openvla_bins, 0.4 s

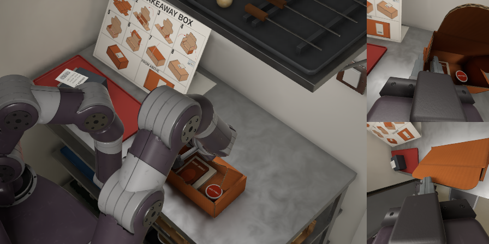R 18 48 1393, -27 5 96, 69 70 16, 0. L -40 74 1541, 67 -32 67, 72 51 -47, 24. Base. Camera 1311, 0 -66 -75

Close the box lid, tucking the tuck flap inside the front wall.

113 151 132 128 128 128 0 111 130 116 128 130 134 65 128 128 128
